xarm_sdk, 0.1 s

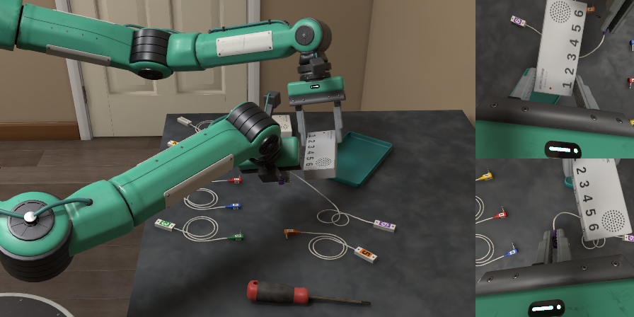R 754 118 89, 19 58 -80, 98 -3 21, 8. L 827 225 110, 18 -46 -87, -98 0 -20, 60. Camera 832 -813 739, -14 82 -55, 99 16 -1
right.set_servo_cartesian([754.3, 118.0, 89.0, 165.5, -34.7, 96.6])
right.set_gripper_position(66)
left.set_servo_cartesian([826.6, 224.7, 110.5, -166.8, -26.9, -95.9])
left.set_gripper_position(463)

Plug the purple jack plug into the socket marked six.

right.set_servo_cartesian([761.8, 122.4, 92.8, 165.1, -34.5, 98.7])
right.set_gripper_position(2)
left.set_servo_cartesian([823.7, 210.5, 107.0, -165.8, -27.5, -95.3])
left.set_gripper_position(385)
